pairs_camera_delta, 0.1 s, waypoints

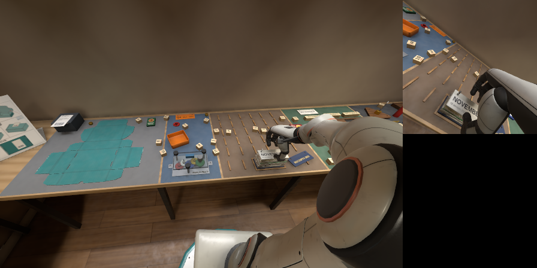R 345 84 731, 1 72 69, -8 -69 72, 33, tips 19 30 162, 22 105 163, 9 63 97, -14 60 85, -31 57 78. Base. Camera 1433, 0 -72 -69

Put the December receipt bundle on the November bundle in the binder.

position x=+1 y=-14 z=-13 rotation rx=+0.0 ry=-0.7 rz=+0.7 grip=+1 thumb thumb_x=+2 thumb_y=-2 thumb_z=+0 index index_x=+0 index_y=+0 index_z=+0 middle middle_x=+0 middle_y=+0 middle_z=+6 ring ring_x=+0 ring_y=-4 ring_z=+6 little little_x=+1 little_y=-2 little_z=+4 | base forward=-1 left=+0 turn_left=+0.0
